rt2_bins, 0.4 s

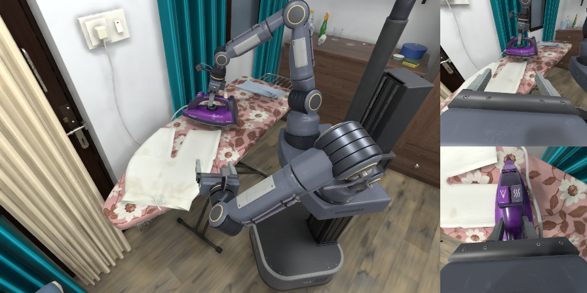R 454 -353 1012, 22 -6 -97, -27 -96 0, 38. L 496 107 1053, 2 -99 -15, -98 1 -21, 96. Camera 552 637 1615, -10 -73 -67, -99 14 0

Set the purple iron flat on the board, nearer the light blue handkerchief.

0 81 86 118 128 127 70 255 134 131 117 146 85 96 46
